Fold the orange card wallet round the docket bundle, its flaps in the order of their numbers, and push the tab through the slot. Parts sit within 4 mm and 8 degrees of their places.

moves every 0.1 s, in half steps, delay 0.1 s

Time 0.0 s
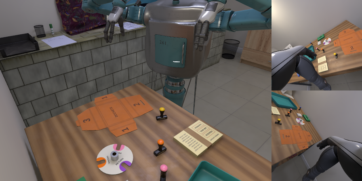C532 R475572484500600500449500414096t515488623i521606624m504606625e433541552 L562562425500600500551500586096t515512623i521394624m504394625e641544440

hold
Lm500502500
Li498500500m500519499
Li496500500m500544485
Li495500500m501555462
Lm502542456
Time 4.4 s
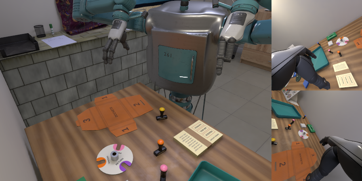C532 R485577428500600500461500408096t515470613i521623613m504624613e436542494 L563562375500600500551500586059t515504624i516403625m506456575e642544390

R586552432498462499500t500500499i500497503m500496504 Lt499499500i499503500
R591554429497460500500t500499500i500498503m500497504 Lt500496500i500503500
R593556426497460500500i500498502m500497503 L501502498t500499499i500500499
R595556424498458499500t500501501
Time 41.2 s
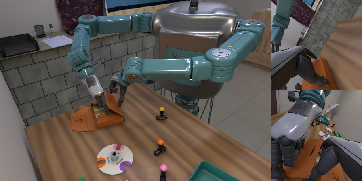C532 R465623411522597508534500406065t516490623i515595626m506544574e439561498 L475621423471596498547512413053t515499625i515407625m506456574e568571392

hold
hold
Rt500498501i502499500
Rt500497501i502500500 Lt494502499
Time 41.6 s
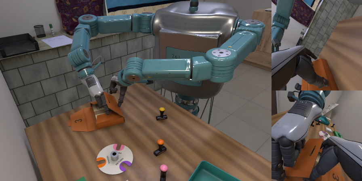C532 R465623411523597509534500406063t516492623i515595627m506544574e439561498 L475621423471596498547512413053t515500624i515407625m506456574e568571392

Rt500497500i501501500
Ri501502499
Rt500498499
Ri500501500 Lt497502500
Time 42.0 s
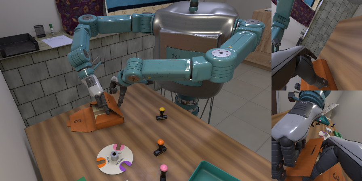C532 R465623411523597509534500406067t515488623i516596626m506544574e439561498 L475621423471596498547513413054t513500624i515407625m506456574e568571392

hold
R500504500i500499500
Lt499501500
Rt500501501i500499500 Lt500501500
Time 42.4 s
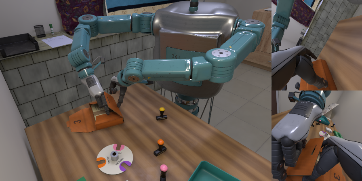C532 R465623411522597509534500406069t515487622i516597626m506544574e439561498 L475621423471596498547513413054t512501624i515407625m506456574e568571392

hold
Ri500499500 Lt501501500
hold
hold
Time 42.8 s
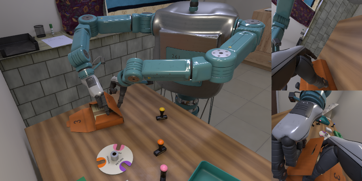C532 R465623411522597509534500406068t515488623i516597626m506544574e439561498 L475622423471596498547513413054t514501624i515407625m506456574e568571392

Ri500498501
Ri500497501 Lt499499500
hold
Lt499498500
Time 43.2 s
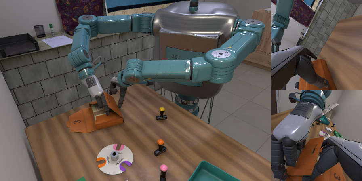C532 R465623411522597509534501406067t515488623i516596626m506544574e439561498 L475622423471596498547513412056t515502624i515407625m506456574e568572392

Ri500499500
Lt499497500
hold
hold
Lt498496501
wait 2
Lt498495500
hold
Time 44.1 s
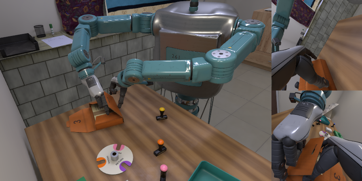C532 R465623411522597509534501406066t515488623i516594626m506544574e439561498 L475622423471596498547513412055t515502624i515407625m506456574e568572392

hold
hold
hold
hold
Rt500499500i500501500
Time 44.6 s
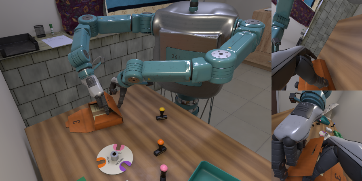C532 R465623411522597509534501406066t515488623i516594626m506544574e439561498 L475622422470596498547513412053t515500624i515407625m506456574e568572392

hold
hold
Lt500497501
hold
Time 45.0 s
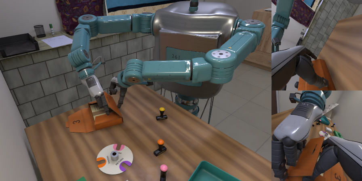C532 R465623411522597509534501406068t515487623i516595626m506544574e439561498 L475622422470596498547513412053t515500624i515407625m506456574e568572392

Rt501501500
hold
hold
hold
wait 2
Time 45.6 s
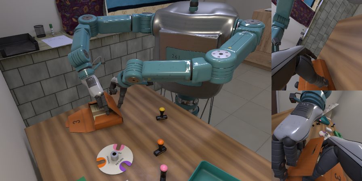C532 R465623411522597509534501406067t516488623i516595626m506544574e439561498 L475622422470596498547513412053t515500625i515407625m506456574e568572392

Rt500501500
Lt499498500
hold
Rt500502500
Rt500503500i500501500
Rt500503501
Rt500504501
hold
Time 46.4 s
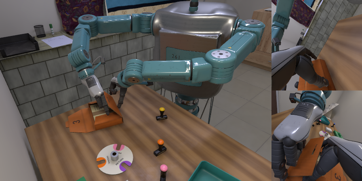C532 R465623411522597509534501406065t516490623i515596626m506544574e439561498 L475622422470596498547513412053t515500625i515407625m506456574e568572392

hold
hold
Ri500501500
Lt500499500
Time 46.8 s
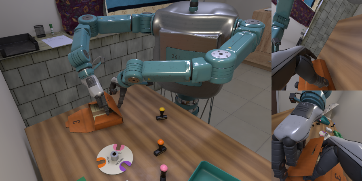C532 R465623411522597509534501406063t516493623i515596626m506544574e439561498 L475622422470596498547513412053t515500625i515407625m506456574e568572392

hold
hold
Ri500501499 Lt499499500
hold
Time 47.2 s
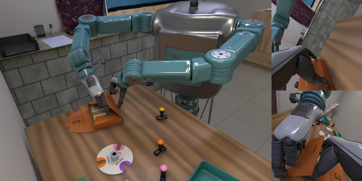C532 R465623411522597509534501406063t516493623i515597626m506544574e439561498 L475622422470596498546513412053t515500624i515407625m506456574e568572392

Ri500502499
hold
Ri501500500
Ri500499501
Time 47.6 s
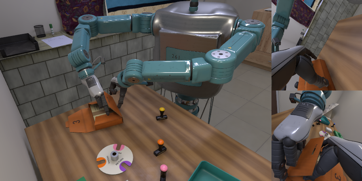C532 R465623411522597509534501406064t516493623i515599625m506544574e439561498 L475622423470596499546513412053t515500624i515407625m506456574e568572392

Ri500498501
hold
Ri500498500
hold
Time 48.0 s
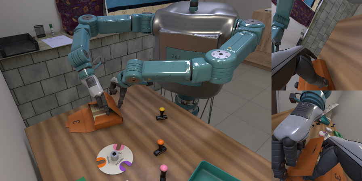C532 R465623411522597509534501406063t516493623i516597626m506544574e439561498 L475622423470596499546513412053t515500624i515407625m506456574e568572392

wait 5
Ri500499500
hold
hold
Ri500498501
hold
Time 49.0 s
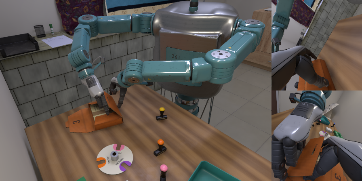C532 R465623411522597509534501406062t516493623i516596626m506544574e439561498 L475622423470596499546513412053t515500624i515407625m506456574e568572392

hold
hold
hold
Ri500500499
Rt500500499i500501499
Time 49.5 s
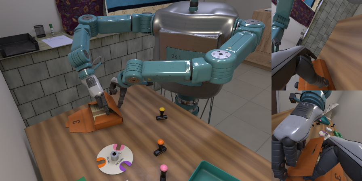C532 R465623411522597509534501406062t516493623i516595626m506544574e439561498 L475622423470596499546513412053t515500624i515407625m506456574e568572392

hold
Ri500501500 L506502502t499499500
R501502496i500499501 L515498507
R502502494t500501501 L521494509
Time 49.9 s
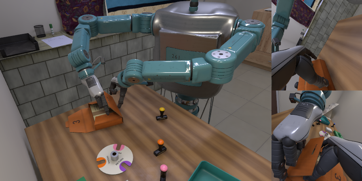C532 R465623411522597509534501406063t516493622i516596626m506544574e439561498 L476622423470596499546513412054t515500624i515407625m506456574e569572391

R502504494i500499500 L522492507
R502504494 L523490510t500501500e517484485
R502504494i500501499 L523492510
Ri500502500 L515494507
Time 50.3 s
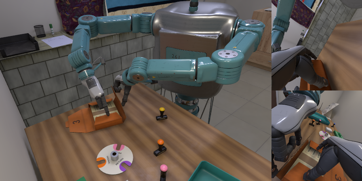C532 R466624410522597509534501406061t516493623i516594626m506544574e439561497 L480621425470595499546513412053t515499624i515407625m506456574e572570388

Ri500501500
hold
R500502500
hold
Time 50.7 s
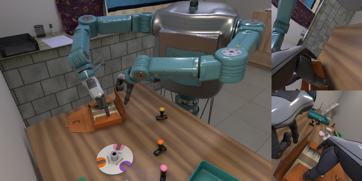C532 R466624409522597509534501406062t516493623i516595626m506544574e440561496 L482620425470595499546513412054t515500624i515407625m506456574e574568387

hold
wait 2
Rt501500499
hold
Rt501500500
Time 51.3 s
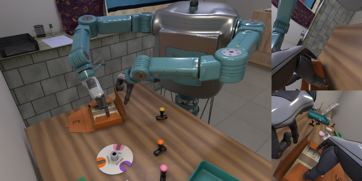C532 R466624409522597509534501406061t516493623i516595626m506544574e440561496 L482620426470595499546514412054t515500624i515407625m506456574e574569387

hold
Rt501500500
Ri499500500
Rt501500500
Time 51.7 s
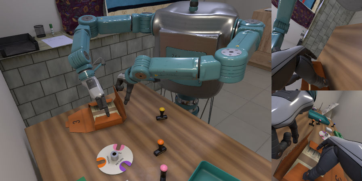C532 R466624409522597509534501406062t517493623i516595626m506544574e440561496 L482620426470595499546514412054t515500624i515407625m506456574e574569387

Rt502500500
hold
hold
hold
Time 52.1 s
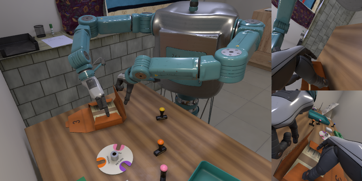C532 R466624409522597509534501406062t519493623i515595626m506544574e440561496 L482620426470595499546514412054t515500624i515407625m506456574e574569387

Rt501500500
Ri501500500
hold
hold
hold
hold
hold
hold
hold
Ri499500500
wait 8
Ri501500500
hold
Rt500501500
hold
hold
hold
hold
Rt499500500i499500500
